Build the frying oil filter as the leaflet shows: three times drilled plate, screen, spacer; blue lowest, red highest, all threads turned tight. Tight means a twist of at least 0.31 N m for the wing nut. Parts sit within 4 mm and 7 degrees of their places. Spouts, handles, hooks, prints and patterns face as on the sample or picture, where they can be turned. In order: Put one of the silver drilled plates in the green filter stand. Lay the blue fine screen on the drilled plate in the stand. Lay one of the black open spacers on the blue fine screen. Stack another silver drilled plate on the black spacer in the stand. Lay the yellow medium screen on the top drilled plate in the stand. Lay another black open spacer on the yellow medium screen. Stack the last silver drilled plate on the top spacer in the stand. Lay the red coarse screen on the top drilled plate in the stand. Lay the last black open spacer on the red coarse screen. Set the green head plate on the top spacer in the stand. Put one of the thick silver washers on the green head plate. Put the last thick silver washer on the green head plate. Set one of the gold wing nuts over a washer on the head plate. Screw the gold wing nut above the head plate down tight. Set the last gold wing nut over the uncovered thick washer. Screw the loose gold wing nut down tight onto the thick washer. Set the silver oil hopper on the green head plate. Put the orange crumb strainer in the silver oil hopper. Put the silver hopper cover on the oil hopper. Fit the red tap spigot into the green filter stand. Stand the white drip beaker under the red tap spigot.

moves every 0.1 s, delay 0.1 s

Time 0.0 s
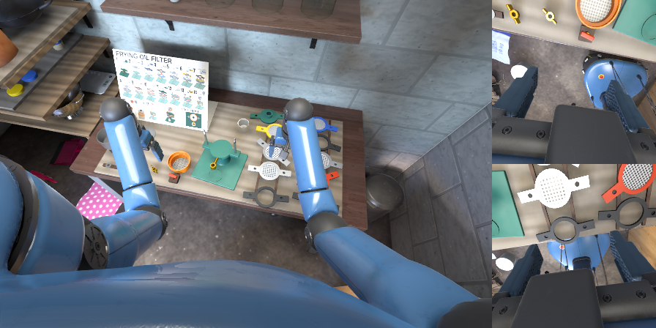C561 R536680358500600500598500479094e547640281 L412680361500600500598500479094e437647289

hold
R500502500 L500502500
R500508500e500508500 L500508500e500508500
R500516500e500517500 L500516499e500517500
R500522500e500522499 L500523499e500522499
R500524500e500521499 L500525500e500521499
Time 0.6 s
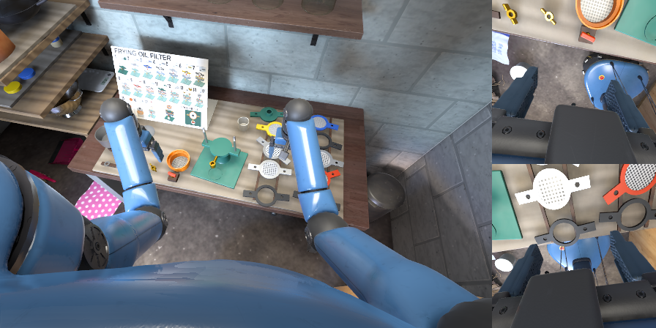C561 R536681358500600500598500479094e547640281 L412681361500600500598500479094e437647289

R500524500e500520499 L500523500e500520499
R500520500e500520500 L500519500e500520500
R500519499e500520500 L500519500e500520500
R500518499e500520500 L500518500e500520500
R500519500e500520500 L500519500e500520500
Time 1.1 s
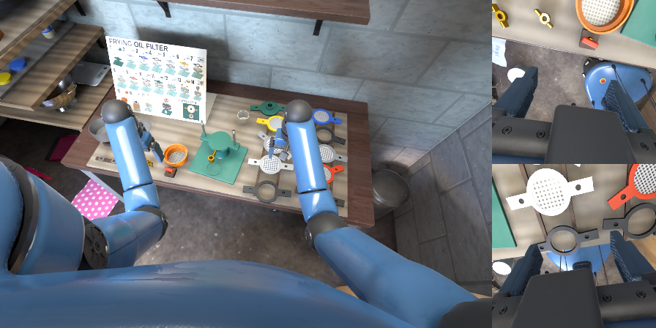C561 R536682358500600500598500479094e547640281 L412682361500600500598500479094e437647289

R500516500e500520501 L500516500e500520501
R500509500e500515501 L500509500e500515502
hold
hold
hold
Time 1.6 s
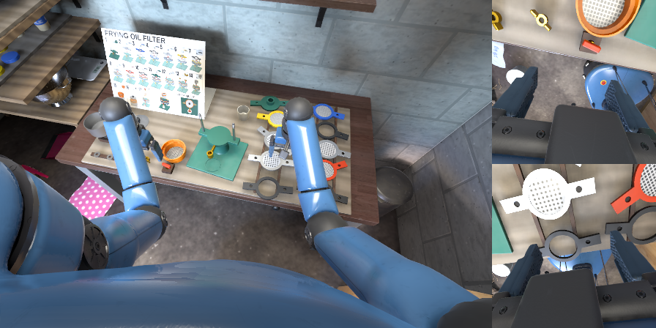C561 R536680358500600500598500479094e547640281 L412680361500600500598500479094e437647289

hold
hold
R502502503501497500460
R505504507502493500460
R507506512504490499460
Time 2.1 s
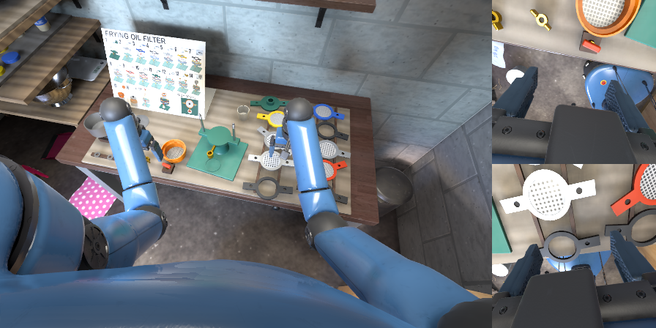C561 R537681359500600501599500484094e547640281 L412680361500600500598500479094e437647289

R509508516505487499500
R510509518505484500500
R510510518506483500463
R510510518506483501500
R510510517506483501500
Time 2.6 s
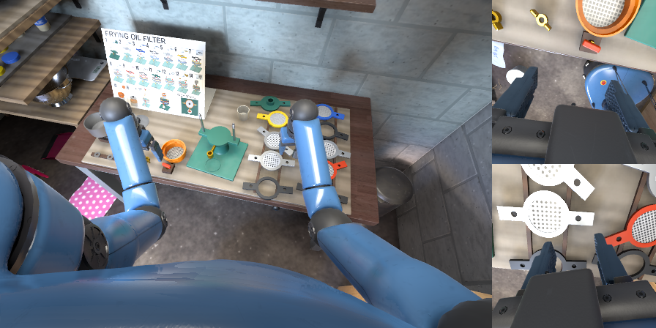C561 R542686369498599511599500514054e550639283 L412680361500600500598500479094e437647289

R509510517506484501500
R508510517506484502500
R508510516506483502500
R507512514506483502500
R506513512505484503500
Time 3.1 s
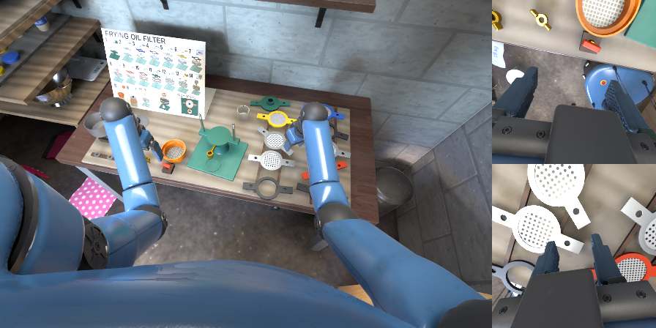C561 R547692378490597520589500545046e553637286 L412680361500600500598500479094e437647289

R505513511505484503500
R503512508505485503500
R501512504504487503500
R500510502503490502500
R500507501502493501500
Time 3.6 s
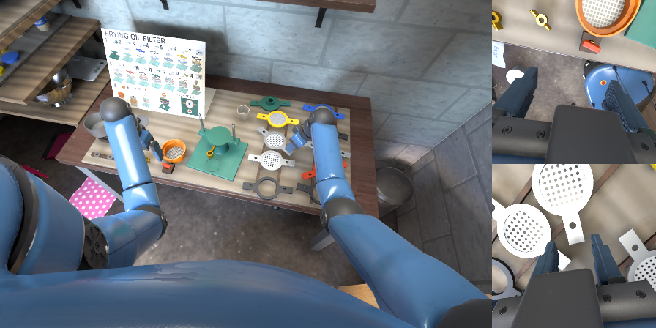C561 R548699382479595523575500567046e556635288 L412680361500600500598500479094e437647289

hold
hold
hold
R499510500500499501500
R498520501
R499521502
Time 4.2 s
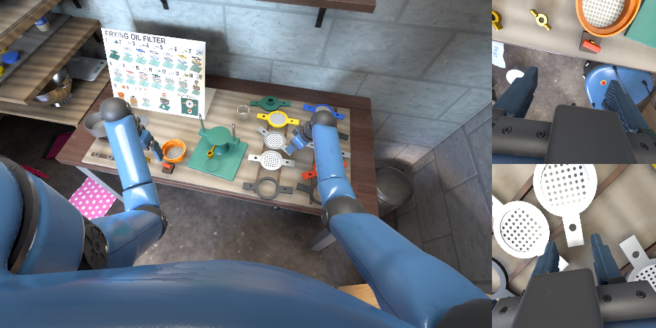C561 R548703382477595523572500569046e557634290 L412680361500600500598500479094e437647289

R500518501
R500514500
R500510500500500500460
R500506499500500500460
R500502499500500499460
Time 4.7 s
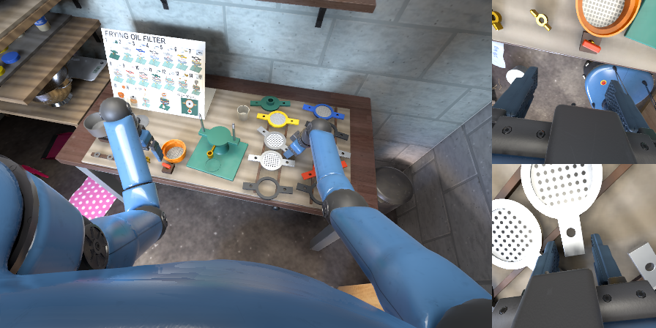C561 R548711382477595523572501569046e557632293 L412680361500600500598500479094e437647289

hold
R500500500500500500465
hold
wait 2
R500499500
R500492500
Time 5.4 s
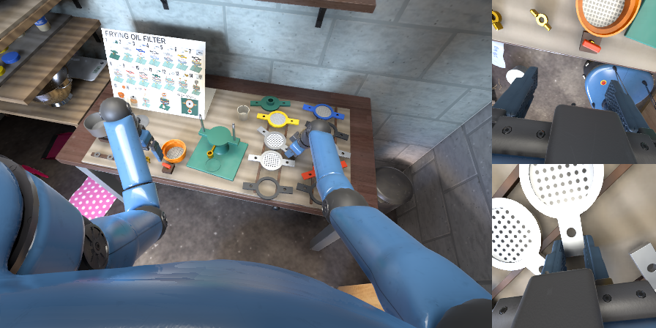C561 R548712382477595523572500569027e557632293 L412680361500600500598500479094e437647289

R499483500501499500500
R496471499502497501500
R493461499502495501500
R489453499502493501500
R485448499501493501500
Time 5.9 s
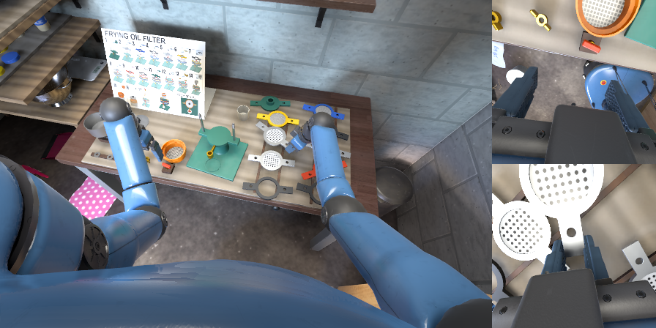C561 R546697382476594524568499573027e556636288 L412680361500600500598500479094e437647289

R482447498501493501500
R479447498502493501500
R476449498502493501500
R471452499502492500500
R462461499502491500500
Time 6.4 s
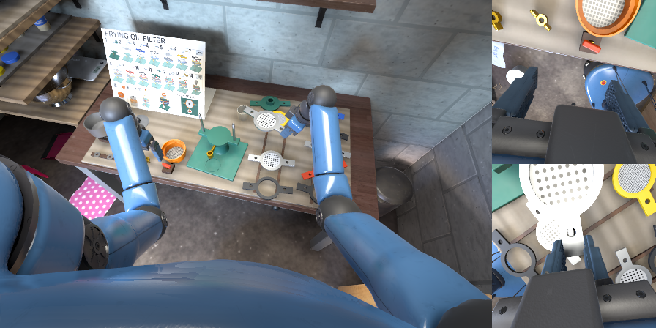C561 R534669381472593523557497582027e551634291 L412680361500600500598500479094e437647289

R454472499502491499500
R449484500502491498500
R446493500501491498500
R449499500501492499500
R454502501501493499500
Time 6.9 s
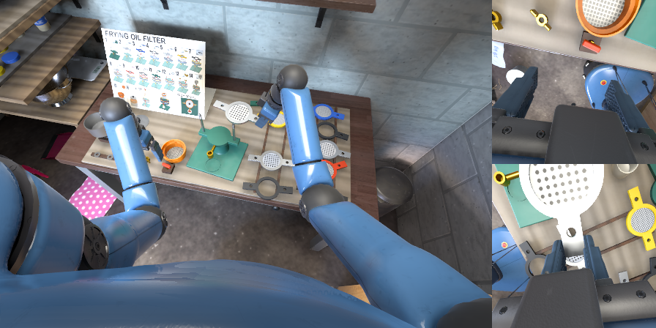C561 R508659381472594520542493591027e539628295 L412680361500600500598500479094e437647289

R466503500501494499500
R478501500501496500500
R490500499
hold
R500499500
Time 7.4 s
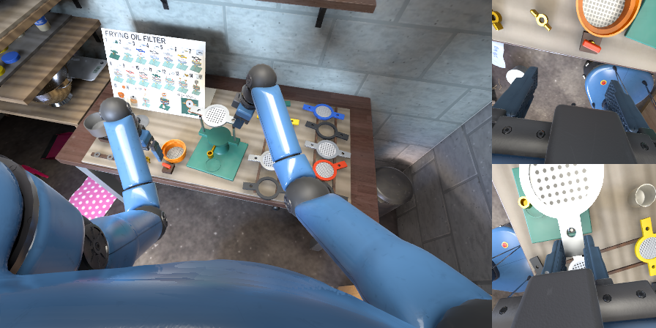C561 R494660382472594519535492593027e534625297 L412680361500600500598500479094e437647289

hold
R500500500
R500504500
R501509500
R501509500500499500500
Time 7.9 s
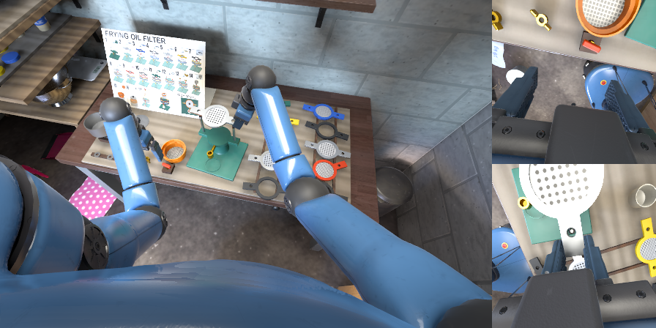C561 R494662382472594519535492593027e534626296 L412680361500600500598500479094e437647289

R500508499500499499500
R499507500500500497500
R499508500499500496500
R499509499
R500511499499500501500
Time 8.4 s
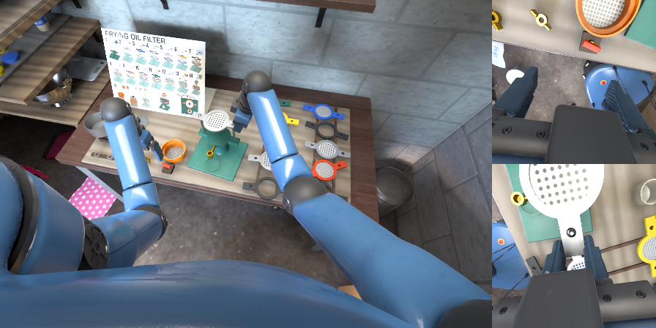C561 R494667382477596517534491594027e533625297 L412680361500600500598500479094e437647289

R501511500497500505500
R502509501494500508500
R501505500496501506500
hold
R500498500
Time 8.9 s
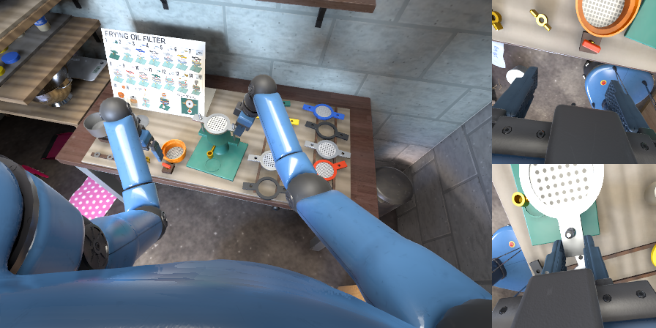C561 R494672382469594512535500594027e534624298 L412680361500600500598500479094e436647289

R500498500500500500500
hold
hold
R500507500
R500515500
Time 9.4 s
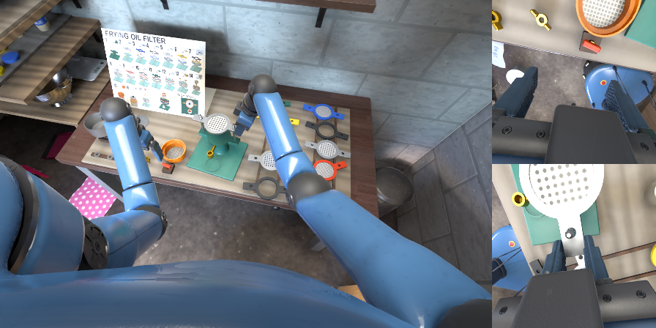C561 R494673382469594511534500594027e535623299 L412680361500600500598500479094e437647289

R500521499
R500524500
R500524500
R500521500
R500516500
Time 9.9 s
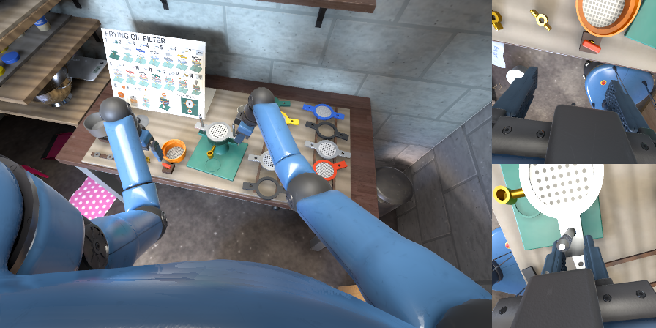C561 R494686382469595511535500594027e535623299 L412680361500600500598500479094e437647289

R500510500500500500513
R500504500
R500501500
hold
hold
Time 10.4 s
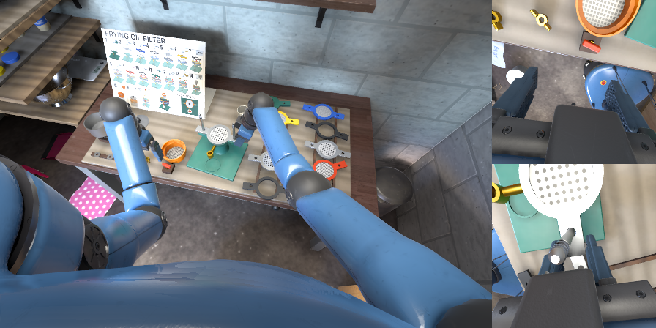C561 R494689382470595511535500594040e534622300 L412680361500600500598500479094e437647289

hold
R501499499
R508494496
R516489494500500500506
R524487492
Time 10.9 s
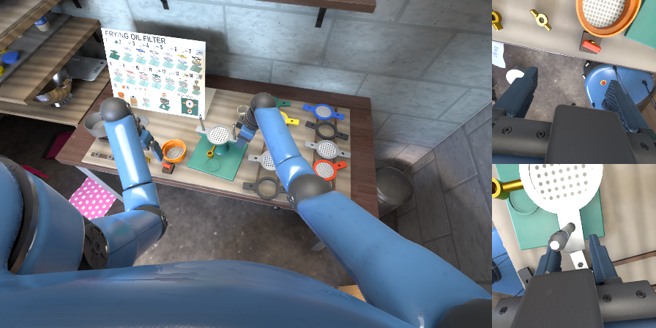C561 R498686381470595511535500594040e537626297 L412680361500600500598500479094e437647289

R531488491500500499500
R541495489499500499500
R548502489499500499500
R548507490499500498500
R544509491
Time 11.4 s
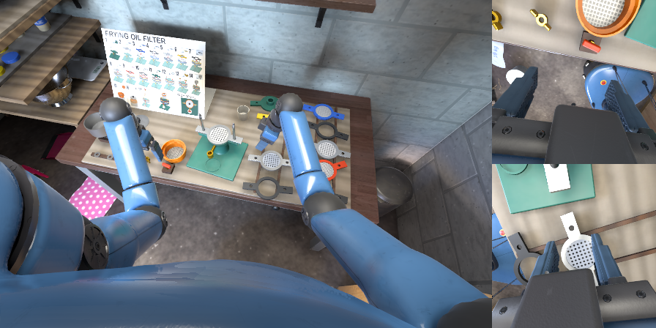C561 R520685375472595511535500594046e547634289 L412680361500600500598500479094e437647289

R533508493
R521505495500500499500
R510502497
hold
hold
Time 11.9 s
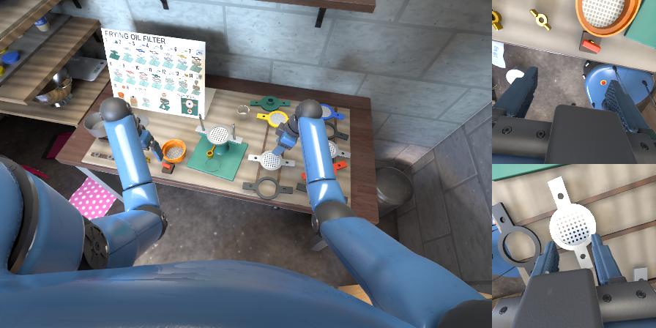C561 R531687372473596511535500594046e551637287 L412680361500600500598500479094e437647289

hold
hold
B501500500
B503501500
B507503500
B510504500
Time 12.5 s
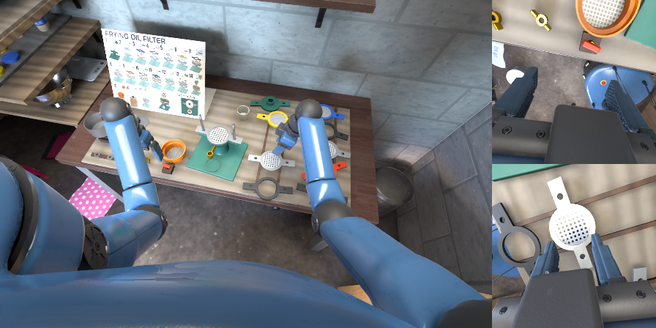C561 R530687373473596511535500594046e550637288 L412680361500600500598500479094e436647290

R500501502 B514505500
L500501501 B517507500
B520508500
B523509500
B526509501
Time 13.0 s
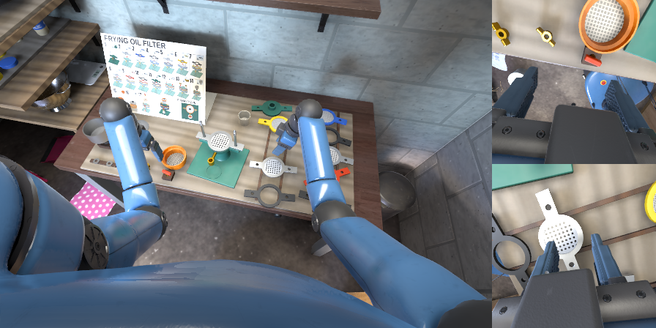C561 R531687373473596511535500594046e551637288 L412680361500600500598500479094e436647291

B528510501
B529511500
B531512500
B533513500
B534513500
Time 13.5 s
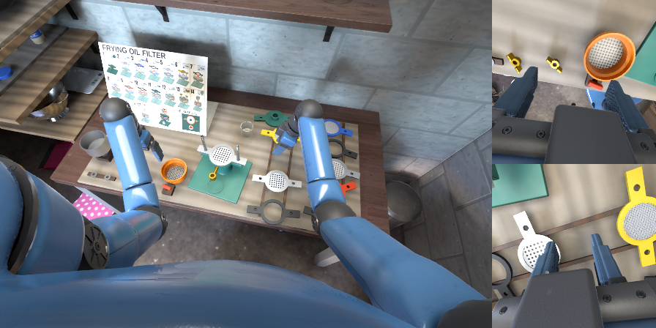C561 R531687373473596511535500594046e550637289 L412680361500600500598500479094e436647291

B535513500
B535514501
B535514501
B535513500
B534513500
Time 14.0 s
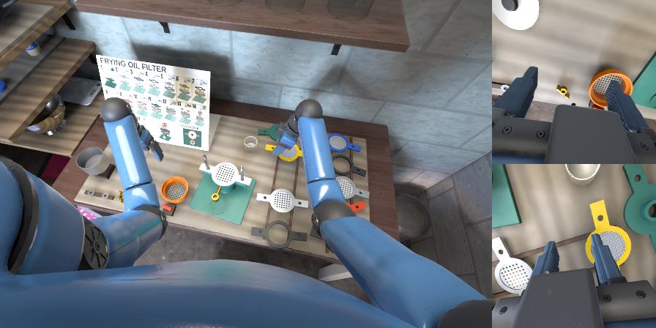C561 R531687373473596510535500594046e551637289 L412680360500600500598500479094e436647291

B533513500
B531512500
B530511500
B528511500
B526510500
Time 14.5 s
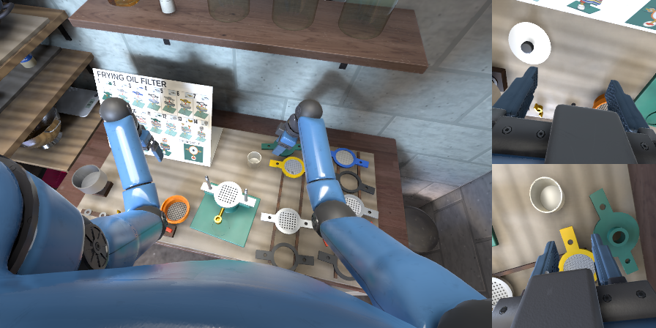C561 R531687373473596510535500594046e551637288 L412680360500600500598500479094e436647290

B524509501
B521508501
B517506500
B514505500
B511504500
